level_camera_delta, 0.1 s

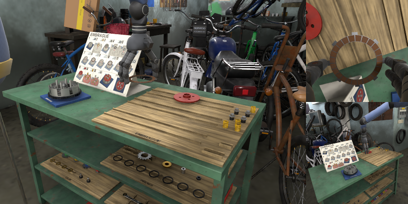R -55 276 997, 0 100 0, -84 0 -54, 129, tips 0 -77 178, 15 71 180, -15 78 178. Base. Camera 403, 0 37 93, 100 0 0

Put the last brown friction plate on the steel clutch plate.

R434499511500497500485t500503501i500495501m500499500 B500500500
